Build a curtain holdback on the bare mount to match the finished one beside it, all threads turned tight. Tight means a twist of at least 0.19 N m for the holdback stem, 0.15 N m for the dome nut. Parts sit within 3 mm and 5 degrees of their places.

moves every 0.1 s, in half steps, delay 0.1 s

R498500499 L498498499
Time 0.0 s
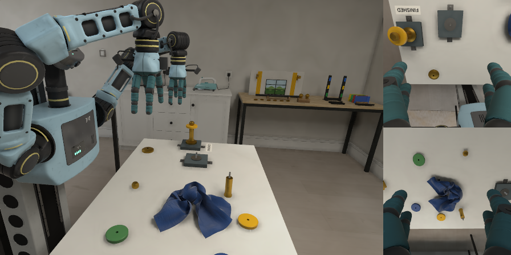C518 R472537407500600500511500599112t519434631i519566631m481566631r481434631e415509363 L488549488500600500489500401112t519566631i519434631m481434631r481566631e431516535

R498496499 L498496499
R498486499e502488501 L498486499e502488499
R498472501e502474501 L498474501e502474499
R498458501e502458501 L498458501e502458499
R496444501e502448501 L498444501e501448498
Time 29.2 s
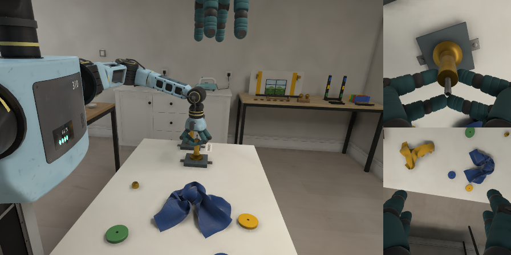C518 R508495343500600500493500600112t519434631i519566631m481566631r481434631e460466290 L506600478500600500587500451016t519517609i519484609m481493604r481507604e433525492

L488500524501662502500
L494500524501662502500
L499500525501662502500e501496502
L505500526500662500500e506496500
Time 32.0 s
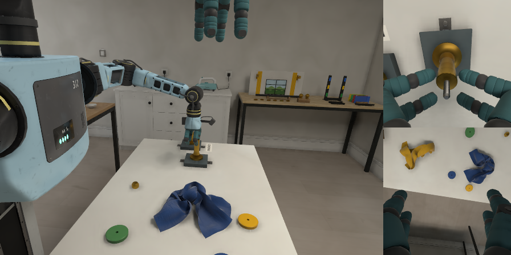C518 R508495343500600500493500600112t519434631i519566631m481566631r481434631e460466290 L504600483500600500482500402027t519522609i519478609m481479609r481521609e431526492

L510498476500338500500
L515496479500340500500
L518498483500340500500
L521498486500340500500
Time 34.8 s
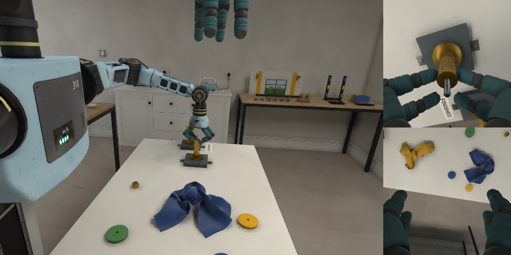C518 R508495343500600500493500600112t519434631i519566631m481566631r481434631e461467290 L511600487500600500408500539019t519518610i519482610m481483609r481517609e437524491

L503498495502536499500t500488490i500518485m500516486r500484486
L508498492502574499500t500485486i500522479m500520481r500480481
L512496484500614500500t500486488i500521481m500513489r500487489
L513494480500644500500t500485489i500522482m500509496r500491496
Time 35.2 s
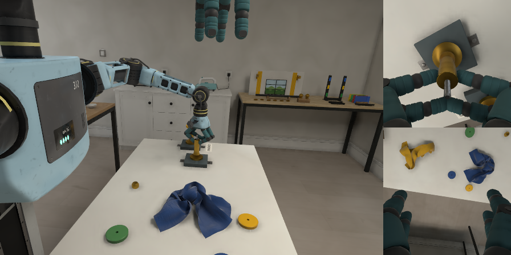C518 R509495343500600500493500600112t519434631i519566631m481566631r481434631e461467290 L512601487500600500421500561016t519516607i519484608m481495600r481505600e438524491

L510494475500658500500t500486491i500521484m500507497r500493497
L505494472500662500500i500520484e513496494
L498496471500664500500t500487492i500519485m500506496r500494496e510496497
L494496472500664500500t500488493i500517487m500505497r500495497e504496499
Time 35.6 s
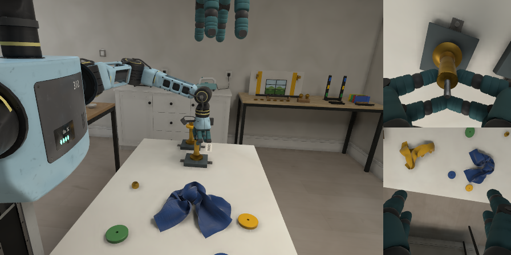C518 R509495343500600500493500600112t519434631i519566631m481566631r481434631e461467289 L513600484500600500481500598016t519516608i519484608m481495603r481505603e440524490

L489496474500664500500t500489494i500516489m500504498r500496498e498500501
L483496476500664500500t500490494i500515490m500503498r500498498e492502502
L478496479500666500500t500491495i500514491m500502499r500499499e488498501
L475498484500666500500t500492495i500512492m500500499
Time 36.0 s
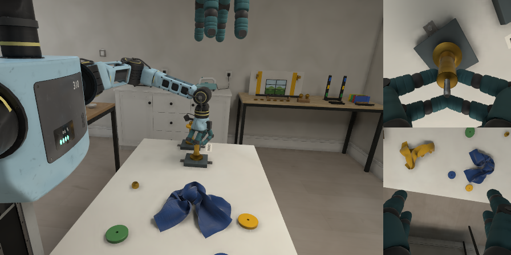C518 R508495343500600500493500600112t519434631i519566631m481566631r481434631e461467289 L512600479500600500572500569016t519516609i519484609m481494604r481506604e439524490

L473498491502666499500m500499500r500501500
L472498497502664499500t500493496i500511493
L472498504500664500500
L473498507500664500500r500499500
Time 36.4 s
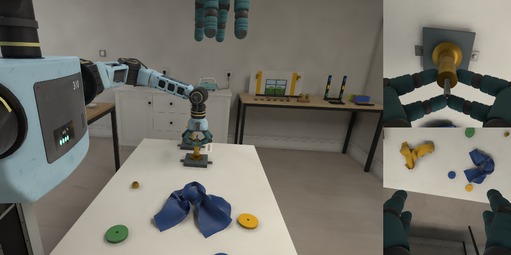C518 R508495343500600500493500600112t519434631i519566631m481566631r481434631e461467290 L508600478500600500599500487017t519516609i519483609m481493604r481507604e436524491

L477498513500666500500t500492495i500512492
L480498518500666500500
L485498521500666500500
L490498524500664500500
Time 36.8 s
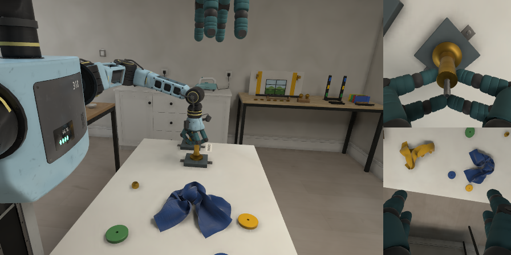C518 R508495343500600500493500600112t519434631i519566631m481566631r481434631e461467290 L505600480500600500553500415017t519516609i519483609m481493604r481507604e432526492

L497498526500664500500
L503498524500664500500
Re501500502 L508498523500666500500e510492499
L514498521500666500500
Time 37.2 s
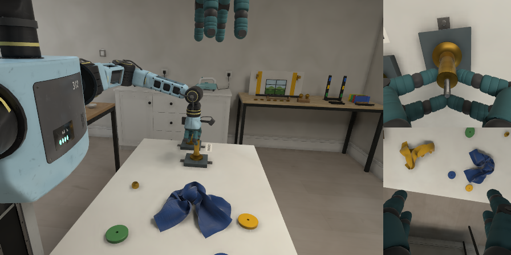C518 R508495343500600500493500600112t519434631i519566631m481566631r481434631e461467290 L504600484500600500468500405017t519516609i519483609m481493604r481507604e430526492

L517498516500664500500
L520498511502650499500
L519498507500630500500
L513498503500590500500
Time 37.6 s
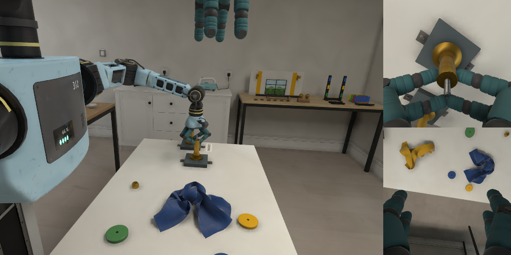C518 R508495343500600500493500600112t519434631i519566631m481566631r481434631e461467290 L507600487500600500407500463017t519516609i519483609m481493604r481507604e433525492

L506498500500552500500
hold
hold
L499498498
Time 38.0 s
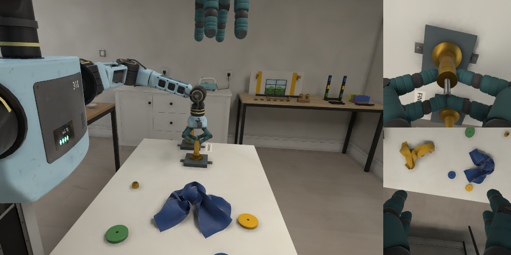C518 R508495343500600500493500600112t519434631i519566631m481566631r481434631e461467290 L508600487500600500400500492017t519516609i519483609m481493604r481507604e435525492

hold
L499498498500498500500t500495497i500509495
L498498499500490500500t500498499i500503498
L495498497500482500500t500501500i500499500m500499500r500501500
L493498498500470500500t500503500i500497500m500497500r500503500
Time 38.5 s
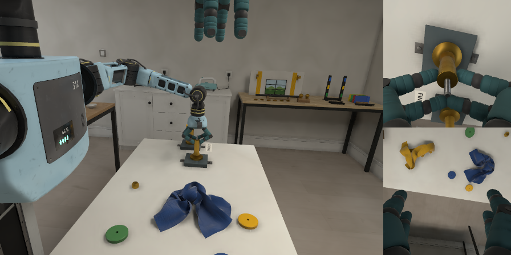C518 R508495343500600500493500600112t519434631i519566631m481566631r481434631e461467290 L508600487500600500400500492017t519517609i519483609m481493604r481507604e435525492

L491498496500458500500t500505500i500495500m500495501r500505501
L486498494500424500500t500506500i500494500m500490503r500511503
L481498491500388500500t500503499i500497499m500490503r500511503
L479498485500360500500t500500499i500500499m500492503r500509503
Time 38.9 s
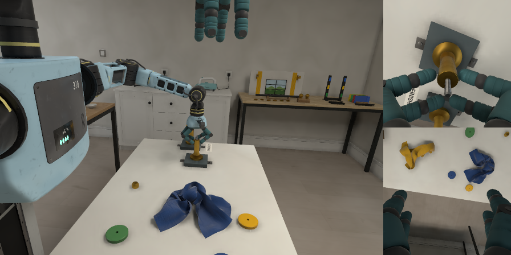C518 R509495343500600500493500600112t519434631i519566631m481566631r481434631e461467290 L508600487500600500403500476026t519521609i519479610m481489605r481511605e433525492

L480498481500346500500t500498500m500495502r500505502
L483498478502342499500i500501500m500497502
L489498474500340500500e499496502
L494498472500340500500r500501501e504496501
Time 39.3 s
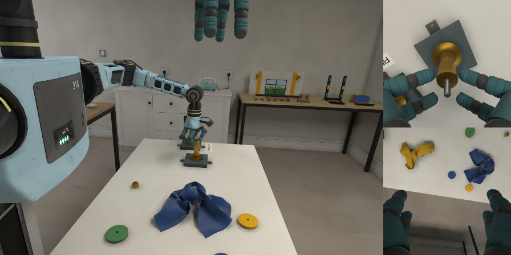C518 R508495343500600500493500600112t519434631i519566631m481566631r481434631e461467290 L505600485500600500444500417028t519522609i519478609m481480608r481520608e431526492

L501498473500340500500e511494501
L505498474500340500500e512496499
L510498475500340500500e518496497
L513498478500340500500e522496496
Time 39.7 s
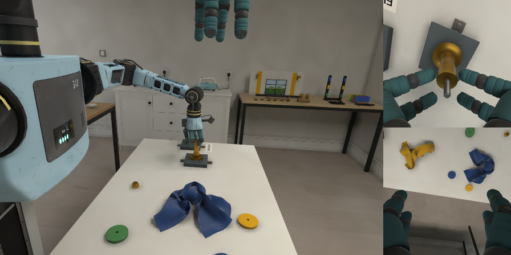C518 R508495343500600500493500600112t519434631i519566631m481566631r481434631e461466289 L505600481500600500536500407027t519521609i519478609m481479609r481521609e431525492

Re502502501 L518498483500340500500e526492495
L522498488500338500500
L525498491500338500500
L524498497500338500500
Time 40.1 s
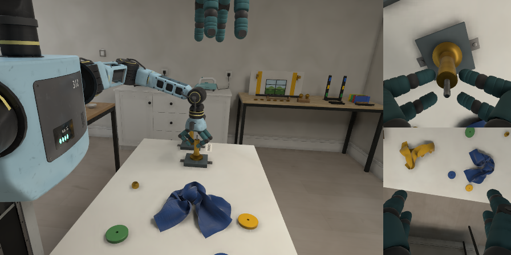C518 R508495343500600500493500600112t519434631i519566631m481566631r481434631e461466289 L507600479500600500590500457027t519521609i519478609m481479609r481521609e435525492

L524498504502340499500
L521498509502340499500
Re502502501 L518498514500340500500e521494494
L513498517500340500500e515490494
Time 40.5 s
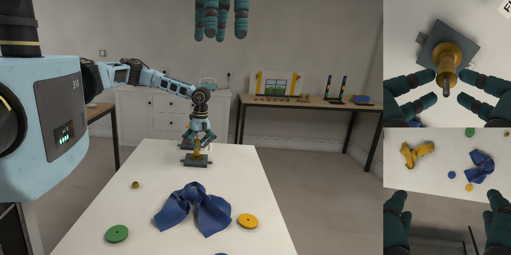C518 R508495343500600500493500600112t519434631i519566631m481566631r481434631e461466289 L511600479500600500591500541027t519521609i519478609m481479609r481521609e439524491

L510498520500340500500
L506496521502340499500
L501496525502340499500
L494498524502340499500
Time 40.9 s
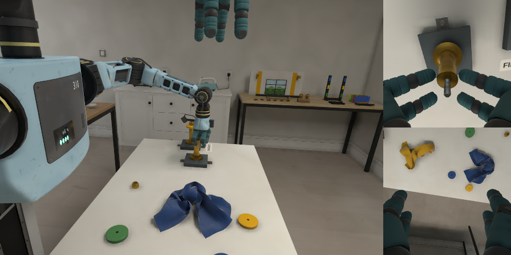C518 R508495343500600500493500600112t519434631i519566631m481566631r481434631e461467290 L513600482500600500517501599027t519521609i519478609m481479609r481521609e440523490

L487498522500340500500
L483498519500340500500
L481498515500348500500
L484498509500388500500
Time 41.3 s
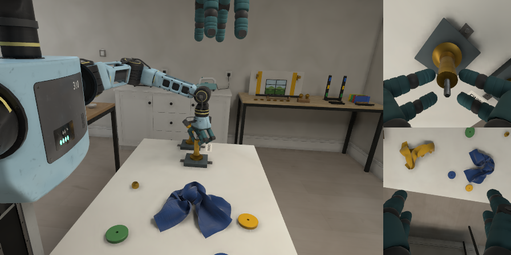C518 R508495343500600500493500600112t519434631i519566631m481566631r481434631e461467290 L512600486500600500436500577027t519521609i519478609m481479609r481521609e439524491

L491498505500434500500
L496498499
hold
hold
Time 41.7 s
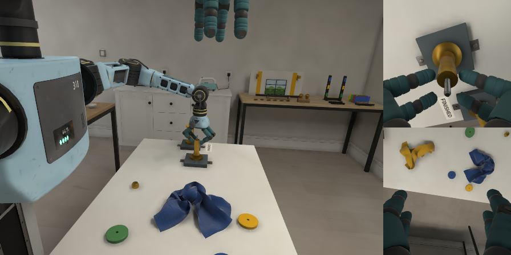C518 R508495343500600500493500600112t519434631i519566631m481566631r481434631e461467290 L511600487500600500408500538027t519521609i519478609m481479609r481521609e437525491

hold
L498498499t500495500i500505500m500505500r500495500
L498498499500504500500
L499498498500508500500t500495500i500505500m500505500r500495500
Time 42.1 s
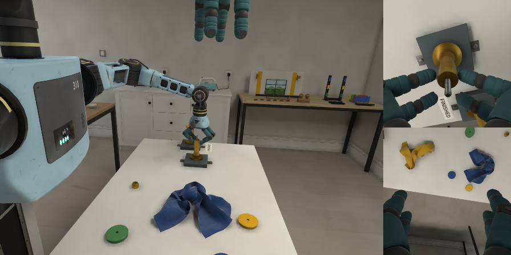C518 R508495343500600500493500600112t519434631i519566631m481566631r481434631e461467290 L511600487500600500407500537022t519519609i519481609m481481609r481519609e437525491

L501498498500512500500t500499500i500501500m500502500
L503498495502522499500t500494495i500509494m500508494r500492494
L505498495502538499500t500488490i500518486m500516487r500484487e507494496
L508498492499576498500t500484486i500522479m500519481r500481481
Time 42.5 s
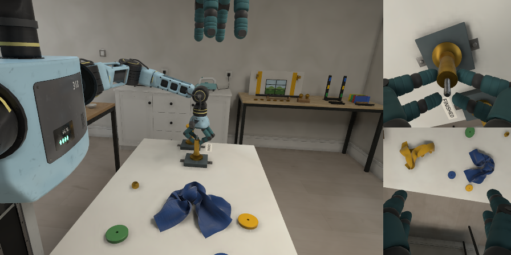C518 R508495343500600500493500600112t519434631i519566631m481566631r481434631e461467290 L511600487500600500410500544018t519517609i519483609m481488606r481512606e437525491

L512496484500614500500t500485488i500521481m500513489r500487489
L513496480500642500500t500485489i500521483m500508496r500492496
L510496475500656500500t500486491i500520485m500507498r500493498e519494493
L505496472500662500500i500519485e515492494
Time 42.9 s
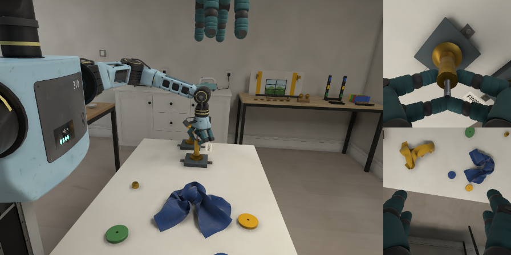C518 R509495343500600500493500600112t519434631i519566631m481566631r481434631e461467289 L513601486500600500441500581016t519516608i519484608m481495601r481505601e439524491

L500496471500664500500t500487492i500518486m500506496r500494496
L494496471500664500500t500489493i500517488m500505496r500495496
L488496472500664500500t500490494i500515490m500503498r500497498
L483496476500664500500t500491495i500514491m500502499r500498499
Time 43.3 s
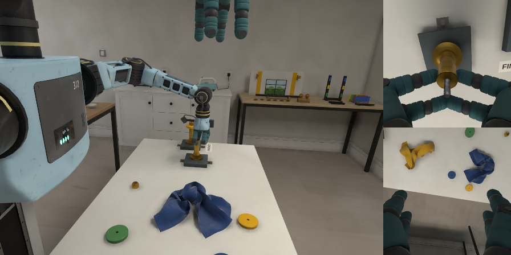C518 R508495343500600500493500600112t519434631i519566631m481566631r481434631e461467289 L513601481500600500535500594016t519516608i519484608m481495603r481506603e440524490

L478498479500666500500i500513492m500501499r500499499
L475498484500666500500t500492495i500512492m500501499r500499499
L473498491500666500500t500492496i500512493m500500499
L472498495500664500500i500511493r500500499e478502504
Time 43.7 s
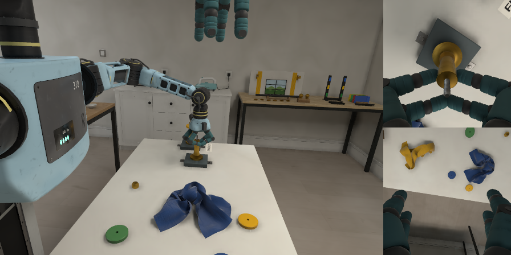C518 R508495343500600500493500600112t519434631i519566631m481566631r481434631e461467289 L510601478500600500595500531017t519516609i519483609m481494604r481507604e438525491

L471498502500664500500m500501500e476500504
L473498507500664500500t500493496m500501500e476500504
L477498513500666500500e478502504
L480498518500666500500e480504503
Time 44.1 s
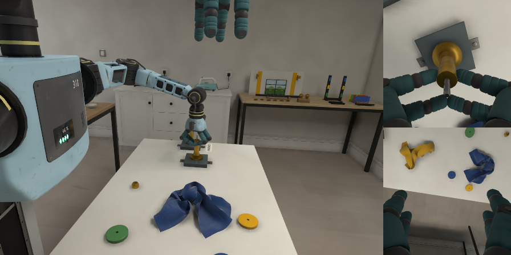C518 R508495343500600500493500600112t519434631i519566631m481566631r481434631e461466289 L506601479500600500584500446017t519516609i519483609m481493604r481507604e434525492

L485498521500666500500r500499500e482504503
L490498524500664500500e488504501
L496498524500664500500m500500499e494502502
L503498524500664500500m500499500e500500500
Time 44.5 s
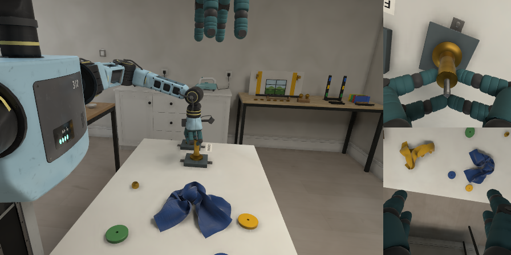C518 R508495343500600500493500600112t519434631i519566631m481566631r481434631e461466289 L504601482500600500522500402017t519516609i519483609m481493604r481507604e431526492

L508498523500666500500e508498500
L514498521500666500500e514496498
L517498516500664500500e520496497
L520498511500650500500m500501500e522494496
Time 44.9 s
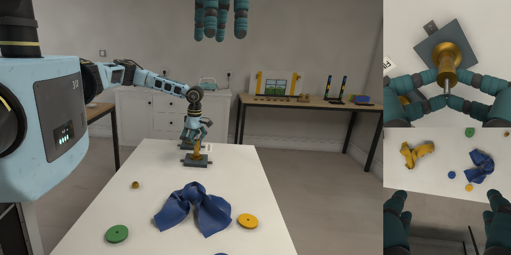C518 R508495343500600500493500600112t519434631i519566631m481566631r481434631e461467289 L505601486500600500430500429017t519516609i519483609m481492604r481507604e431526492

L519498507500630500500e521496494
L513498503500590500500e515496496
Le509498495
L502498499501522498500
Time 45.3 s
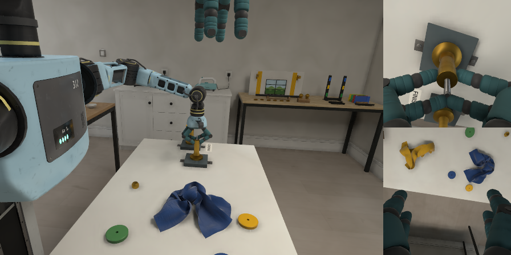C518 R508495343500600500493500600112t519434631i519566631m481566631r481434631e461466289 L508601487500600499401499487017t519516609i519483609m481493605r481507604e434525492

hold
L499498498
L499498498500500500500
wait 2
L498498499500492500500t500495497i500508495r500500499
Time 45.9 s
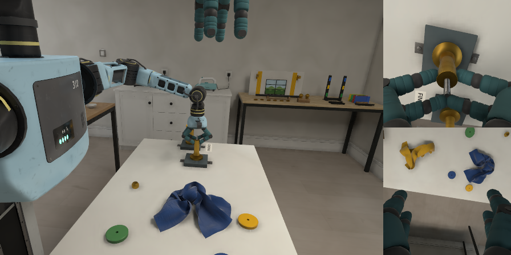C518 R508495343500600500493500600112t519434631i519566631m481566631r481434631e461466289 L508601488500600500400500492017t519516609i519483609m481493605r481507604e434525492

L495498497500482500500t500498499i500503498r500500499
L493498498500470500500t500501500i500499500m500499500r500501500
L491498496500456500500t500503500i500497500m500497500r500503500
L486498494500424500500t500505500i500495500m500494501r500505501
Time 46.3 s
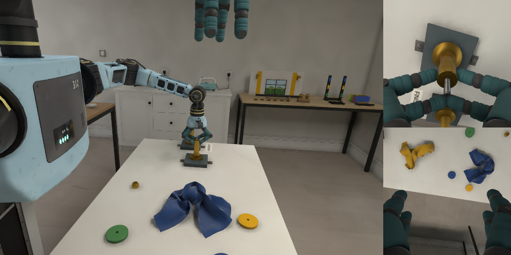C518 R508495343500600500493500600112t519434631i519566631m481566631r481434631e461466289 L508601487500600500401500485019t519517609i519482609m481493605r481508604e434525492

L482498488500388500500t500506500i500494500m500489503r500511503
L479498485500360500500t500503499i500497499m500490503r500510503
L480498481500348500500t500500499i500500499m500492503r500508503
L483500478500342500500i500502500r500505502
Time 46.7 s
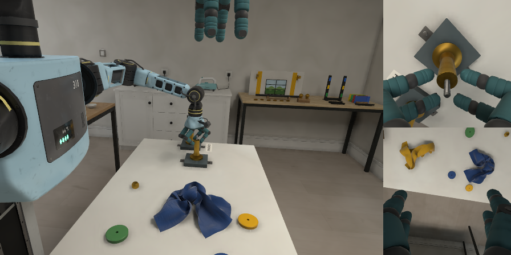C518 R508495343500600500493500600112t519434631i519566631m481566631r481434631e461466289 L506601486500600500427500431030t519523609i519477609m481482607r481518607e432526492

L489498474500340500500t500499500m500497501
L494498472500340500500r500502501
Re502502501 L499498473500340500500e510494499
L505498474500340500500e516492498
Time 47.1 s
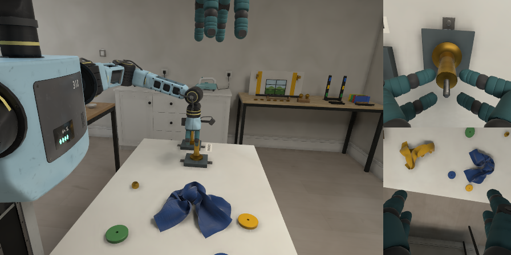C518 R508495343500600500493500600112t519434631i519566631m481566631r481434631e461466289 L504601483500600500494500400027t519522609i519479609m481479608r481521608e430526492

L510498476500340500500e519492495
L515498479500340500500e524494496
L518498483500338500500e526494495
L522498488500338500500e528494494
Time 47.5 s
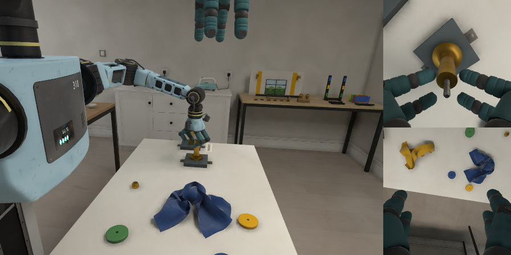C518 R508495343500600500493500600112t519434631i519566631m481566631r481434631e461467289 L506601479500600500572500430027t519522609i519479609m481479609r481521609e433525492

L523498492500340500500e529494492
L524498497500340500500e527492493
L523498502502340499500
L521498509502340499500
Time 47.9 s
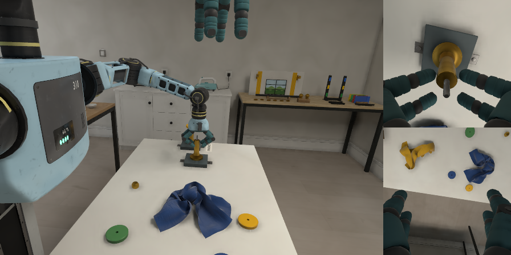C518 R508495343500600500493500600112t519434631i519566631m481566631r481434631e461467289 L510601478500600500598501520027t519522609i519479609m481479609r481522609e437524491

L518498514502340499500
L515498519500340500500
L510498520500340500500
L506498521500340500500
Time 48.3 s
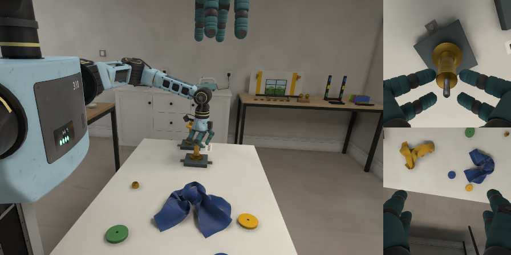C518 R508495343500600500493500600112t519434631i519566631m481566631r481434631e461467290 L513601481499600500548500588027t519522609i519479609m481479609r481522609e440524490

L500498523502340499500e501496498
L494498522502340499500e496496501
L489496522502340499500e490496503
L483498521499340498500e485502504
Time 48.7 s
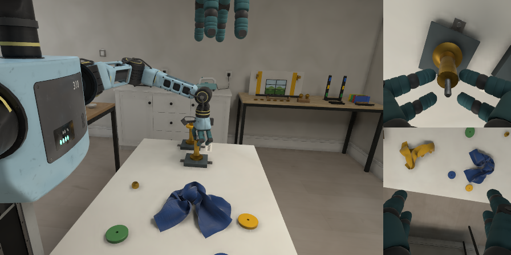C518 R508495343500600500493500600112t519434631i519566631m481566631r481434631e461467289 L513601484499600500464500593027t519522609i519479609m481479609r481522609e440524490

L481498515499348498500e483502505
L484498511500388500500
L488498503500434500500
L494498500
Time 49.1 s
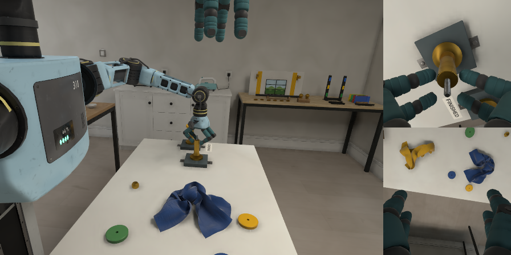C518 R508495343500600500493500600112t519434631i519566631m481566631r481434631e461467289 L511601487500600500410500544027t519522609i519479609m481479609r481522609e437524491

hold
hold
hold
L499498498500502500500t500495500i500505500m500504500r500495500
L499498496500504500500
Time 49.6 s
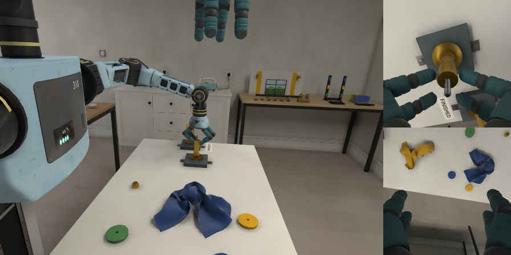C518 R508495343500600500493500600112t519434631i519566631m481566631r481434631e461467289 L511601487500600500407500537027t519522609i519479609m481479609r481522609e437524491

L499498496500508500500t500495500i500505500m500504500r500495500
L501498496500512500500t500501500i500501500m500504501r500495500
L503498495500522500500t500500499r500498500
L505498495500536500500t500493496i500510494m500508495r500492495
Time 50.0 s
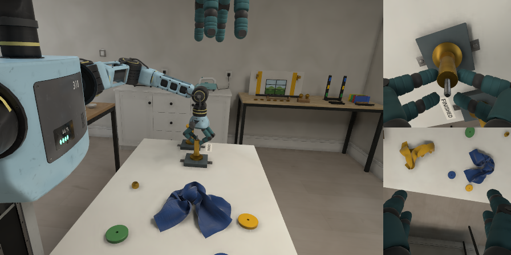C518 R508495343500600500493500600112t519434631i519566631m481566631r481434631e461467289 L511601487500600500409500541020t519518609i519482610m481483609r481516609e437524491

L508498492502574499500t500487491i500518486m500515487r500485488
L511498487502614499500t500484487i500522479m500519481r500481482
L513498480500642500500t500485488i500521480m500512489r500488489
L510496476500656500500t500485490i500522482m500508496r500492495
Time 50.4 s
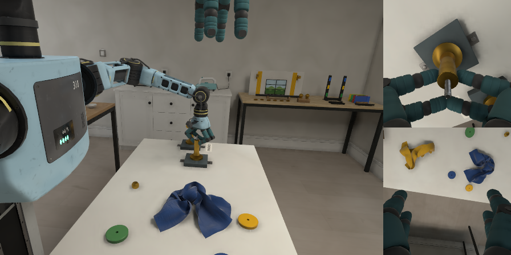C518 R508495343500600500493500600112t519434631i519566631m481566631r481434631e461467289 L512601486500600500427500568016t519517608i519484608m481494601r481505601e438524491

L505496474500662500500t500486491i500520484m500507498r500493497e515496494
L500496471500664500500e510496497
L494496472500666500500t500487492i500519485m500506496r500494496e503492497
L489496474500666500500t500488493i500518487m500505496r500495496
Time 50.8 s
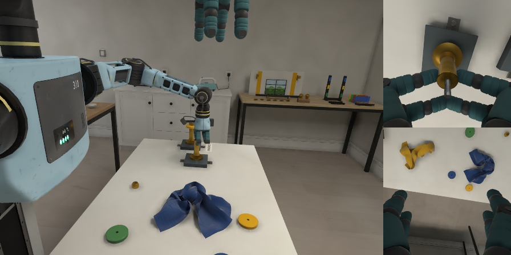C518 R508495343500600500493500600112t519434631i519566631m481566631r481434631e461467289 L513601483500600500503500600016t519516608i519484609m481494603r481505603e440524490

L483496476500666500500t500489493i500516488m500503497r500496497
L480498481500664500500t500490494i500515489m500502498r500497498
L477498484500664500500t500491495i500514491m500501499r500499499
L475498490500664500500t500492495
